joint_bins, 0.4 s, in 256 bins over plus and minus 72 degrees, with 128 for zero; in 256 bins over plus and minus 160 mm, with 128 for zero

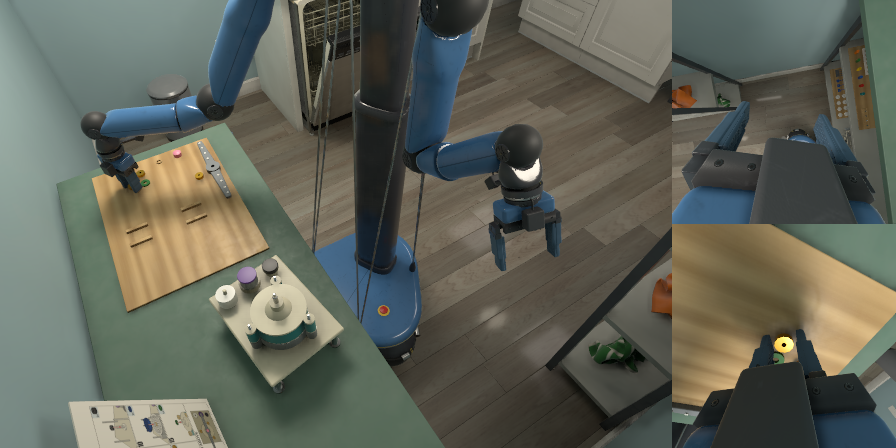R joints 50 22 70 0 -92 -52, 398 -589 22, 0 0 -100, 5 -100 0, 34. L joints 58 -9 145 0 -109 -18, 254 497 237, 24 40 -88, 66 -73 -15, 94. Torso joints 809. Base. Camera 838 447 930, -52 -35 -78, -52 86 -4

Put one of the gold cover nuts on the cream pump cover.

128 128 128 128 128 128 41 128 128 128 128 128 128 255 128 128 128 128
